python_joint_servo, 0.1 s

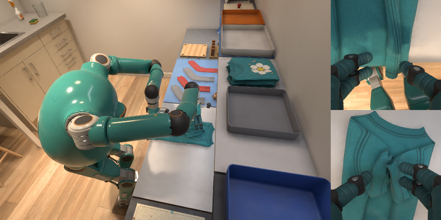R joints 112 35 -89 82 -97 83 -12, 562 -48 69, 14 -18 -97, -12 -98 17, 37, tips 0 -28 145, 12 26 147, -12 26 147. L joints 87 37 -65 125 -106 93 -8, 324 -7 61, -5 -13 -99, -36 -92 14, 37, tips 0 28 145, 12 -26 147, -12 -27 146. Torso joints 400. Base. Camera 334 -692 877, 6 70 -71, 99 -15 -7
right.servo_j([1.963, 0.613, -1.555, 1.426, -1.692, 1.449, -0.205])
right.gripper.move(0.037)
right.move_thumb(0.000, -0.028, 0.145)
right.move_index(0.012, 0.026, 0.147)
right.move_middle(-0.012, 0.026, 0.147)
left.servo_j([1.520, 0.640, -1.138, 2.186, -1.852, 1.617, -0.138])
left.gripper.move(0.037)
left.move_thumb(0.000, 0.028, 0.145)
left.move_index(0.012, -0.026, 0.147)
left.move_middle(-0.012, -0.027, 0.146)
torso.move(0.400)
base.move(0.000, 0.000, 0.000)

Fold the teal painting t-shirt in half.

right.servo_j([1.977, 0.655, -1.540, 1.493, -1.704, 1.438, -0.160])
left.servo_j([1.575, 0.631, -1.127, 2.177, -1.808, 1.676, -0.119])
left.move_middle(-0.012, -0.026, 0.147)
